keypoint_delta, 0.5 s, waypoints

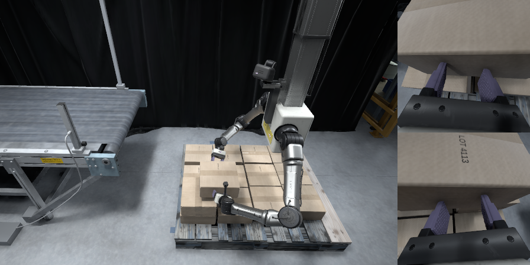R 154 1152 1159, -19 51 -84, -94 -34 1, 60. L 151 1150 883, -17 51 84, 94 33 -1, 60. Base. Camera 1621, 1 60 80, 100 -2 0

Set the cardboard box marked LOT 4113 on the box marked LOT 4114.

R403505470501497499502496497 L406507493494495504503497502 B500500500
